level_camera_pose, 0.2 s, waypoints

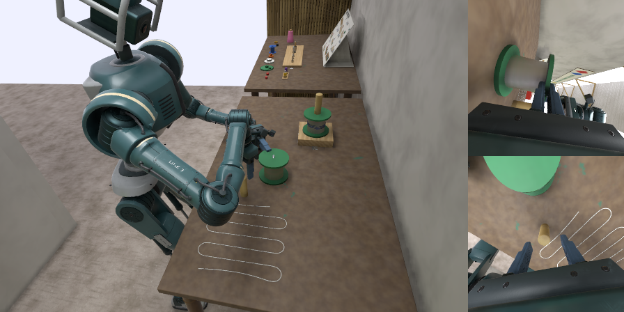R -25 644 729, -1 100 0, 64 0 -77, 57. L 73 677 875, 33 -1 -94, 0 -100 1, 7. Base. Camera 765, -6 62 78, 100 9 0
R494661432499600500564500423057 L518669469533499406500400501007 B500500500

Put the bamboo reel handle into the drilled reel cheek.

R493662432 L518670469533500406501400500001
